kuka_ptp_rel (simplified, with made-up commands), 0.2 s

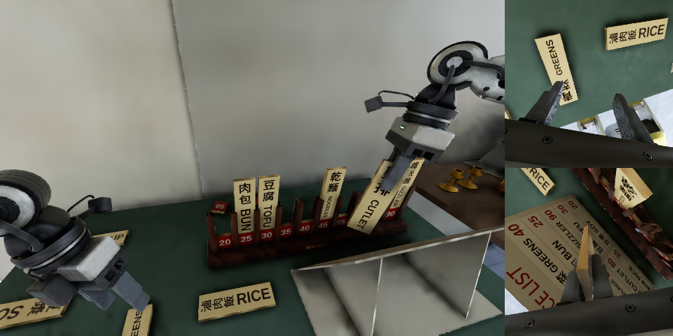R joints 135 74 -121 102 -63 96 -31, 384 -349 272, -3 23 -97, 86 -50 -14, 10. L joints 99 59 -100 127 -75 72 43, 325 150 158, -11 -29 -95, -36 -88 31, 66. Torso joints 351. Base. Camera 128 -19 498, 84 -18 -51, -21 -98 0

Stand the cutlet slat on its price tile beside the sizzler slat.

R: PTP_REL {A1 2.56, A2 -1.13, A3 -0.60, A4 -8.34, A5 -5.23, A6 6.62, A7 -20.30}
R: GRIP(0.0)
L: PTP_REL {A1 -1.83, A2 -3.35, A3 -4.75, A4 -0.95, A5 -4.75, A6 1.97, A7 12.13}
